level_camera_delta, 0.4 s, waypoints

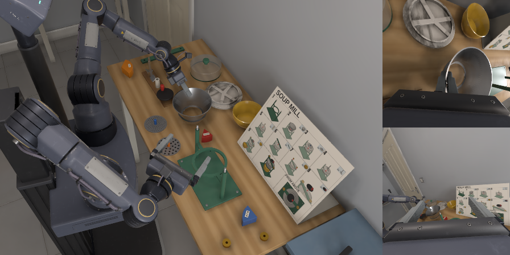R -8 799 611, 50 7 86, 84 20 -50, 110. L -11 1135 1183, 48 84 -26, 24 -41 -88, 4. Base. Camera 1225, 0 76 65, 100 0 0

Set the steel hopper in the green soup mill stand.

R500500500500500500500 L593393413499530500496 B500500500
